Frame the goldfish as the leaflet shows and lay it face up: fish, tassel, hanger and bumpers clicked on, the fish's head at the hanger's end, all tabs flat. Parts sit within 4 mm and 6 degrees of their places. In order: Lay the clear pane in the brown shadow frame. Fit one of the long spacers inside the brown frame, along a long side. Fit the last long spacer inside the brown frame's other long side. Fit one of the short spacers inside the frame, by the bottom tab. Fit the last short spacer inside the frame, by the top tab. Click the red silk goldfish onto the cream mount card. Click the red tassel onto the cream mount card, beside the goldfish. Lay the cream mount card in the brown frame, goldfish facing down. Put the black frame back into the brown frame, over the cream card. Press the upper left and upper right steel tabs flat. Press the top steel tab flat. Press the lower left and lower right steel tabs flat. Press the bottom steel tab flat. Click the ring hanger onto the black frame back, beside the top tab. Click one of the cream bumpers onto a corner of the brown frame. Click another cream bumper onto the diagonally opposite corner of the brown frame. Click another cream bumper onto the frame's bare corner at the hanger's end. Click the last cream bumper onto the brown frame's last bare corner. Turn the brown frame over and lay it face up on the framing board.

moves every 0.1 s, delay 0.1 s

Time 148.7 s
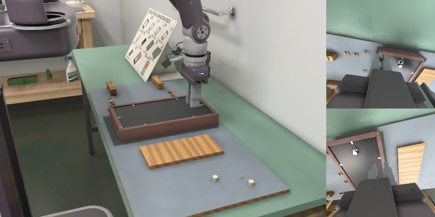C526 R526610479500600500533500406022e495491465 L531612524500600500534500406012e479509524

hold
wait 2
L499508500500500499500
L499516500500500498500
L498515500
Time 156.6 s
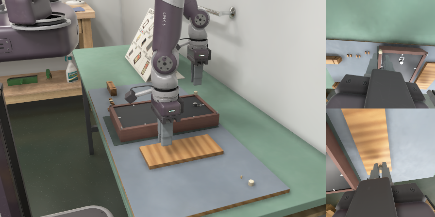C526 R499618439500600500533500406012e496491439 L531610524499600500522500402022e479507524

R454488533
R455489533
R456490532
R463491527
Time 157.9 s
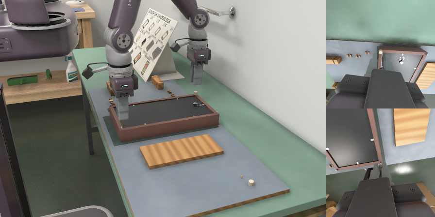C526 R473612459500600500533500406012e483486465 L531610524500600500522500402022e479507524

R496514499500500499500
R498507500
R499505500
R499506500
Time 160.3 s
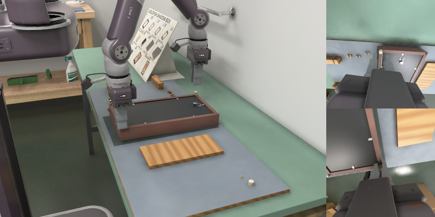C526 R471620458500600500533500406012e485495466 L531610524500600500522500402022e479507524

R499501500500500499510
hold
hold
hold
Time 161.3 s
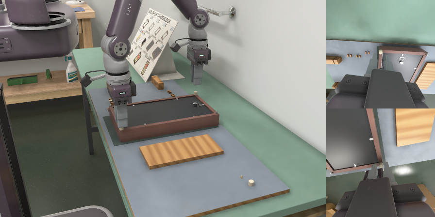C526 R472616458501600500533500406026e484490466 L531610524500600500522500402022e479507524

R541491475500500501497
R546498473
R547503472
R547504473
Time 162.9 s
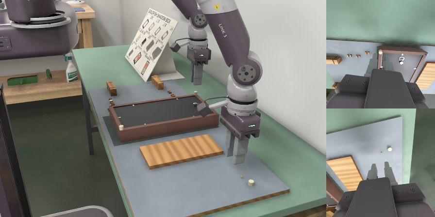C526 R550617410500600501533501406024e506507419 L531610524500600500522500402022e479507524

R514500491
hold
R499499500
R499498501500500500500
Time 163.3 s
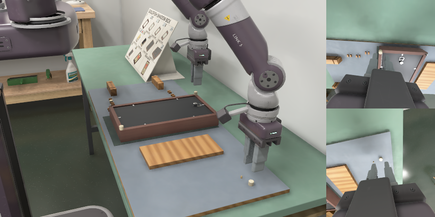C526 R556618407500600500533500406024e507511418 L531610524500600500522500402022e479506524

R499499500
hold
hold
R499498501
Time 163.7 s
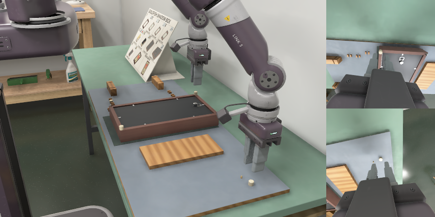C526 R556618407500600501533501406024e507511418 L531610524500600500522500402022e479507524

hold
hold
R500512501
R500525501
R499528501
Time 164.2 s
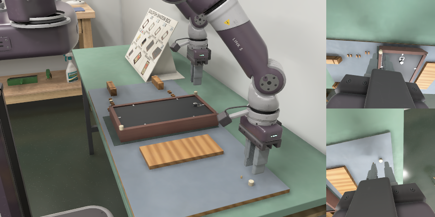C526 R556623407500600501533501406024e507517418 L531610524500600500522500402022e479507524

R499522500
R499514500
R498507501
R499502501
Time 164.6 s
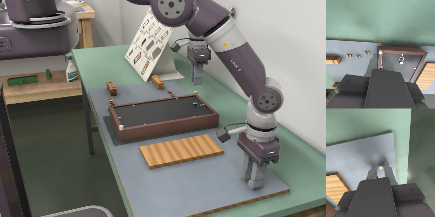C526 R556630407499600501533501406024e506525419 L531610524500600500522500402022e479507524

hold
hold
R498498500500500499476
hold
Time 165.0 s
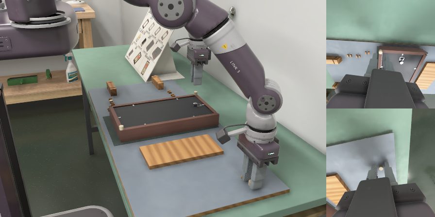C526 R556631407500600501533500406018e506525419 L531610524500600500522500402022e479507524

hold
R499499501
R499498501
R499491501
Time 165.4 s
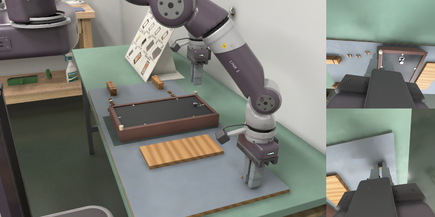C526 R556630407500600501533500406012e506525419 L531610524500600500522500402022e479507524

R498485500
R498488500
hold
R499498501
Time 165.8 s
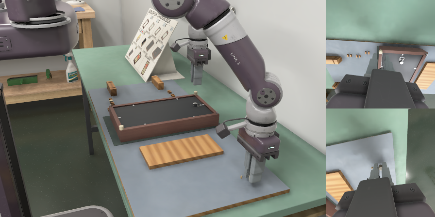C526 R556627407500600501533500406012e507521418 L531610524500600500522500402022e479507524

hold
hold
hold
R495494523
R492490546
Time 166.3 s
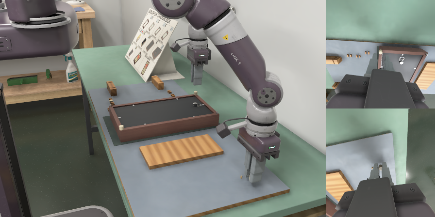C526 R556627407500600501533500406012e507521418 L531610524500600500522500402022e479507524

R491487556
R491488556500500501500
R490488556
R490488555
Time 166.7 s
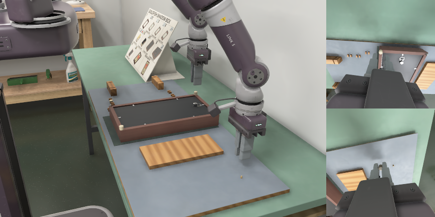C526 R554622428501600500533499406012e508512431 L531610524500600500522500402022e479507524

R491488555
R491489555
R491489556
R491488556
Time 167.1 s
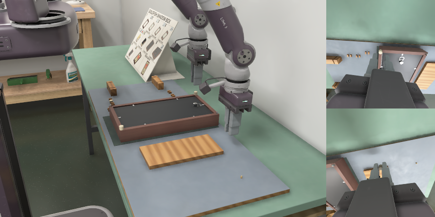C526 R550618452500600500533500406012e507506446 L531610524500600500522500402022e479507524

R492488556
R492489554
R493491545
R494492534
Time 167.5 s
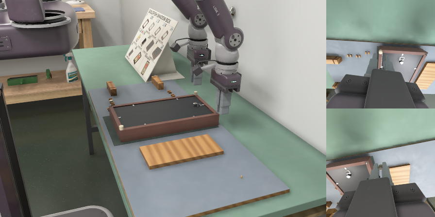C526 R548614475500600500533500406012e503504461 L531610524500600500522500402022e479507524

R496495519
hold
hold
hold
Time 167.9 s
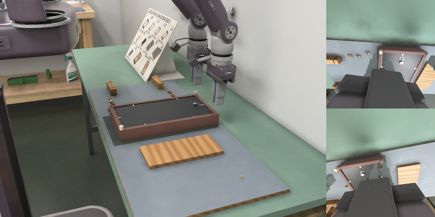C526 R546612485500600500533500406012e502503466 L531610524500600500522500402022e479507524

hold
hold
R500508499
R500516497500500499500
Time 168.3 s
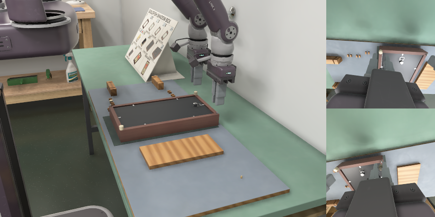C526 R546613484500600500533500406012e502505466 L531610524500600500522500402022e479507524

R500515498
R500508499
R499505500
R499505500
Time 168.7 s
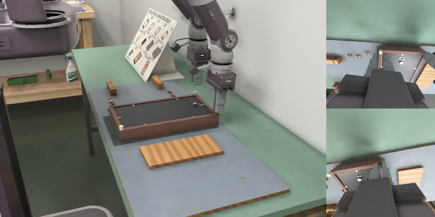C526 R547618483500600500533500406012e502509466 L531610524500600500522500402022e479507524

R499507500
R499507500
R499505500
R499504500
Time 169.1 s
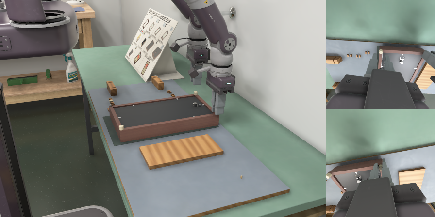C526 R547620484501600500533500406012e502511466 L530609524500600500522500402022e479507524

R499501500
R499499500
R499497500
R499496500
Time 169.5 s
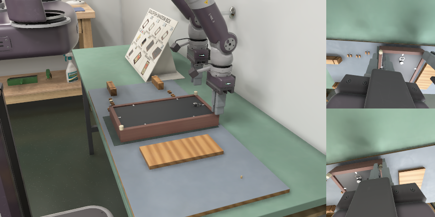C526 R547620484500600500533500406012e502511466 L531610524500600500522500402022e479507524

R499494500
R500493500
hold
hold
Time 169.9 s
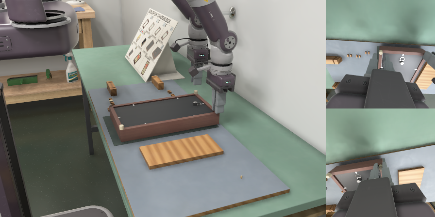C526 R547618484501600500533500406012e502509466 L531610524500600500522500402022e479506524

R499498500
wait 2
R499500500 L476502501500513500505
R499503500 L452504503500525500500
R498503500 L442504503500529499500
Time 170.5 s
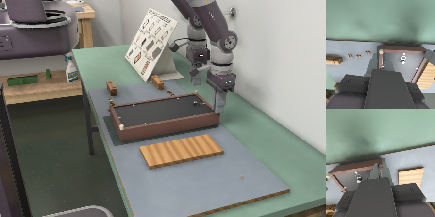C526 R547619484500600500533500406012e502510466 L524611524500600500509500400027e477500525

R498502500500500500514 L442504503500529500497
R498502500500500500510 L442504503501530501500
L443505504501530501500
L443505504500530500500
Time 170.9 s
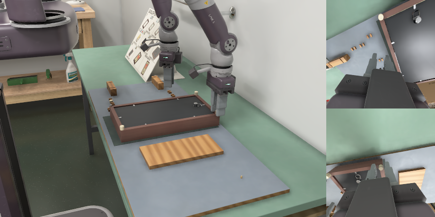C526 R547620484501600500533500406026e502512466 L503612526500600500471500404024e473492525

R499497500 L443505503500529501500
R498487500500500500506 L443505503501529501500
R498477500 L443505503500530501500
R499473500 L443505503500529500500
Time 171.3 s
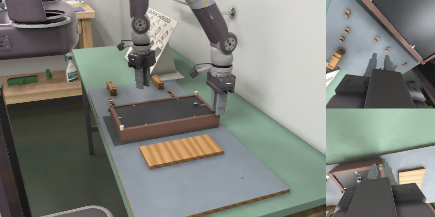C526 R547619484501600500533500406022e502510466 L479615527500600500433500426024e469489526

R499476499 L444505503501528500500
R499486499 L453504503501524501500
L466503502500518501500
L482501501500509500500
